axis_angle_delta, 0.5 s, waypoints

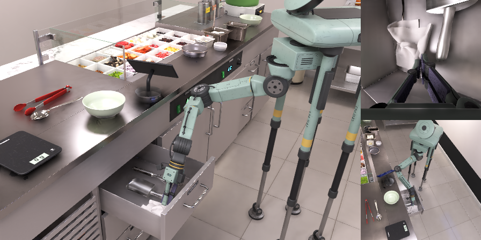R 781 216 585, 36 35 -86, -62 -61 -50, 1. Camera 1029 1302 1634, -23 -83 -50, -97 25 3

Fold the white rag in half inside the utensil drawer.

position: 0.6 0.5 -0.4; rotation: -0.11 0.11 0.99 5.4; gripper: 0.0
